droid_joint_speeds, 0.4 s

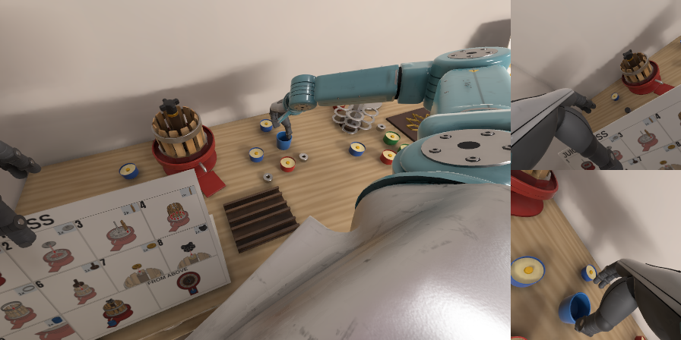R joints 64 83 -80 108 40 -55 57, 451 -500 939, -6 -19 -98, 96 -29 0, 70, tips 15 5 124, 21 90 125, 4 90 125. L joints 106 31 -74 127 73 -100 83, 399 69 1184, 0 1 -100, -99 16 0, 96, tips 15 12 123, 21 -106 124, 4 -106 125. Torso joints 357. Base. Head -43 52. Camera 106 -52 1407, 45 -42 -78, -68 -73 0

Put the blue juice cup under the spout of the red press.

[-0.07, 0.01, -0.04, -0.05, -0.08, 0.13, 0.03, 0.27, 0.000, 0.000, 0.000, 0.000, 0.000, 0.000, 0.000, 0.000, 0.000, 0.00, 0.00, 0.00, 0.00, 0.00, 0.00, 0.00, 0.00, 0.000, 0.000, 0.000, 0.000, 0.000, 0.000, 0.000, 0.000, 0.000, 0.000, 0.000, 0.000, 0.000, 0.00, 0.00]
